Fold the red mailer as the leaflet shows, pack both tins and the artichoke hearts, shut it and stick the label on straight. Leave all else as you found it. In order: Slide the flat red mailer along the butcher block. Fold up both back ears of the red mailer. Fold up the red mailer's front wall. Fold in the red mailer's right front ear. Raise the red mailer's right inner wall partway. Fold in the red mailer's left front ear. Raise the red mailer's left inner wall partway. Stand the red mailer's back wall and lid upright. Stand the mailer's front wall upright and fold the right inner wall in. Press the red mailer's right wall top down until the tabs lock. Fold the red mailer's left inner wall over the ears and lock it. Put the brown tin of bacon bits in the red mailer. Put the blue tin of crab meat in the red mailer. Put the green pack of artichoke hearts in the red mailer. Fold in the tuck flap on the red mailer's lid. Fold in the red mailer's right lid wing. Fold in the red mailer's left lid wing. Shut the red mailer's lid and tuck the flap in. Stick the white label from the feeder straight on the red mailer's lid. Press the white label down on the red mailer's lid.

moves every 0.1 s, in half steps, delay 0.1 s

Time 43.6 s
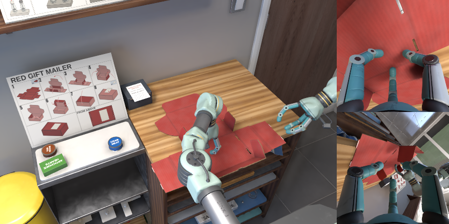C544 R610716455427565481447427457050t500467647i529517646m472517647e701679416 L530738446500600501409501458050t500533647i529484646m471483647e513679377

R541606520e503538497
R522600510e494534502
R500584500 Li510498503
R475556487
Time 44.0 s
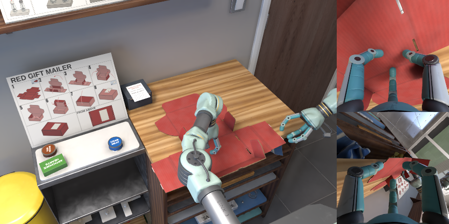C544 R617735458427565480447427457050t500467647i529517646m472517647e702685415 L530738446500600501409500458050t500533647i529484646m471483647e513678377

R458526477
R450496475 Li510497503
R456476479
R470452487
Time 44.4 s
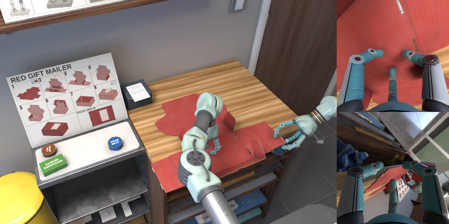C544 R610739455427565481446427457050t500467647i529517646m472517647e700688416 L530738446500600500409500458050t500533647i529484646m471483647e513678377

R481434491 Lm497499502
R484418494
R481410491
R472408486 Lm497499501
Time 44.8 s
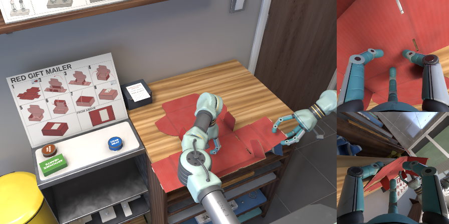C544 R607728454427565481446427457050t500467647i529517646m472517647e700684416 L530738446500600501409501458050t500533647i529484647m471483647e513678377

R464410481
R454416478t500501499
R446422475
R438430472
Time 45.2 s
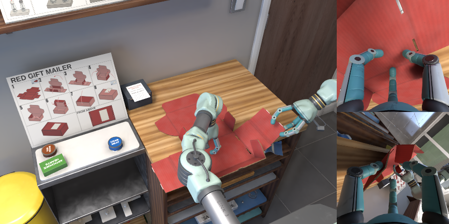C544 R601713451427565481446427458051t500466647i529517646m472517647e699678417 L530738446500600501409501458050t500533647i529484647m471483647e513678377

R432438468e464466517 Lm498499501
R426446464t500502500
R423456461 Lm498500501
R418464461t500503500 Li510496503
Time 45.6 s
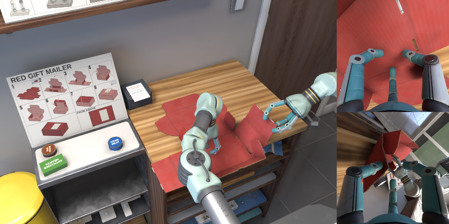C544 R589703445427565481446427457051t500466647i529517646m472517647e693673420 L530738446500600500409501458050t500533647i529484647m471483647e513679377

R416474460
R413484459t500502499
R418492461
R444498471
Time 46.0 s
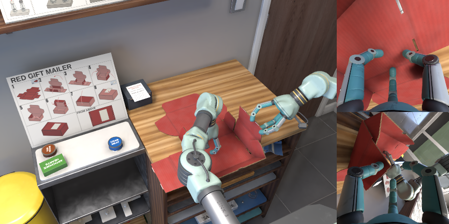C544 R575699438427566481446427457050t500468646i529517646m472517647e684669424 L530738446500600500409501458050t500533647i529484647m471483647e513679377

hold
R494500496t500501500
hold
hold
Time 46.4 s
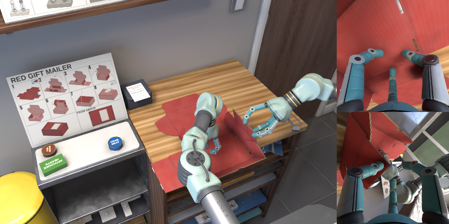C544 R570699436427565481446427457049t500468646i529517646m472517647e679668425 L530738446500600500409501458050t500533647i529484647m471483647e513679377

R517478508
R536458519t500500501
R546446531501500493500
R533454532504502483500t500499500 Lm498501501
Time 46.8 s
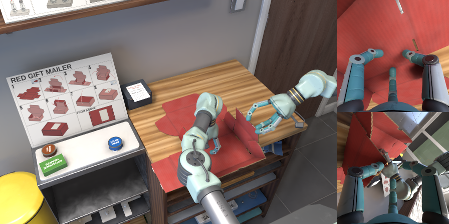C544 R574695438427565481446427457050t500468647i529517646m472517647e681667425 L530738446500600500409501458050t500533647i529484647m471483647e513679377

R495482528507502466500
R456512525510504452500 L499518494
R431536521511506445500 L499488494i510495503
R424548519513506443500 L498452494t500500499
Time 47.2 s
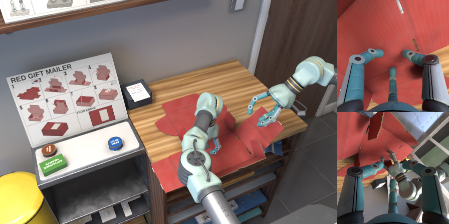C544 R573693443441579484432441455050t500467646i529517646m472517647e674658425 L530738446500600500409500458050t500533647i529484647m471483647e513679377

R427558513514508442500 L499418494501498502500
R433564507514506442500 L501392491503498501500t500499500i497501499m501500500
R440576497514506442500 L502392475505498496500i492503497m502500499
R445584493512506447500 L499400457509500490500i492504497
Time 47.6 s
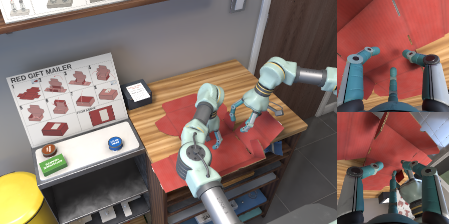C544 R561704447472596493415472455050t500467646i529517646m472517647e648649425 L530725446500600500409500458056t500533646i535480649m470484648e513671376

R455588491512506456500 L497426432515502483500
R466588491508504468500 L496450413519504479500
R480590493507502480500 L495466396521504474500
R491596495 L499472385524504470500t500501500i499500500
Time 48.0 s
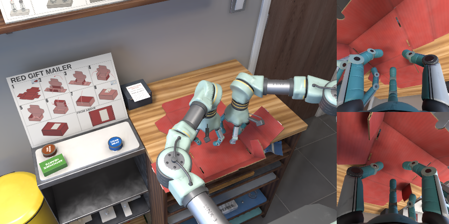C544 R554720446497600499410497457050t500467646i529517646m472517647e624651422 L530713434509599510409513460050t500532647i529483646m471484647e499665367

R499580498 L499474379525504468500
R503546497500500500500 L500478376526506469500
L500490378527506467500
L502510382530508463500
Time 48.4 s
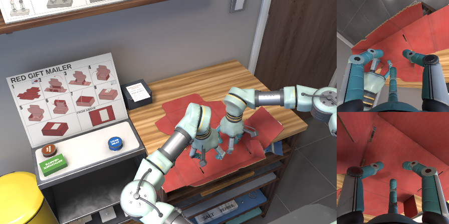C544 R553733446500600500410500457050t500467646i529517646m472517647e619659423 L530709414527593525413534466050t500533647i529483646m471484647e478674348

L504540396531508461500
R502498499 L506564417531508461500
L508582436530506463500
L509590444530506463500
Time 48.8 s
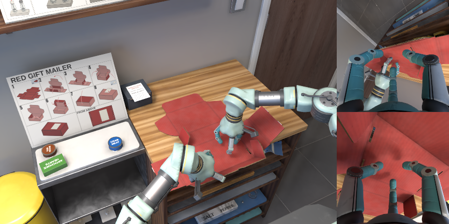C544 R553733445500600500410500457050t500467646i529517646m472517647e619659423 L531715398548578540422558478050t500533647i529483646m471484647e466691324

L508572457523504473500
L506542473
L505512491507502495500
hold
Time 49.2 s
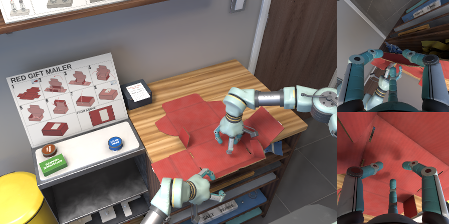C544 R553733445500600500410500457050t500467646i529517646m472517647e619659423 L532726391559565548431571488050t500533647i529483646m471484647e464705304

hold
hold
hold
hold
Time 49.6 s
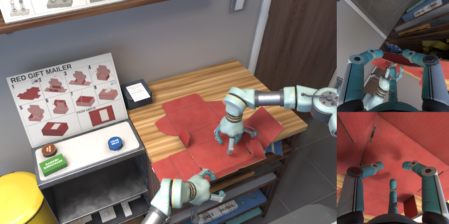C544 R553733446500600500410500457050t500467646i529517646m472517647e619659423 L532727391560564548431572489050t500533647i529483646m471484647e464706304

R505496496
R507496497 L503498501
hold
hold
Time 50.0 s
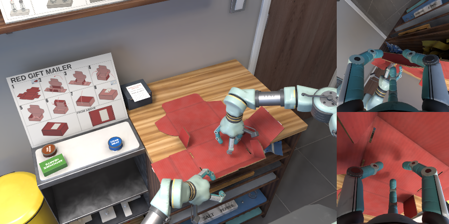C544 R554732445500600500410500457050t500467646i529517646m472517647e619659423 L532727391560565548431572489050t500533647i529483646m471484647e464706304

hold
L504496498
R501502497 Le503494501
R503520497
R503540497 L501498502
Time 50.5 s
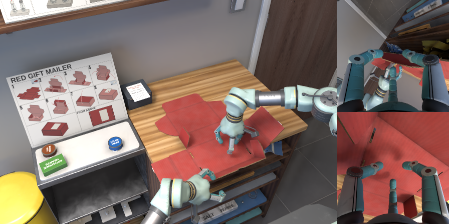C544 R554733445500600500410500457050t500467646i529517646m472517647e620659423 L532727392560565548431572489050t500533647i529483646m471484647e464706304

R506548498 L487498514
R504540498 L471494530
R502522499 L463482540
R504524498 L465474545
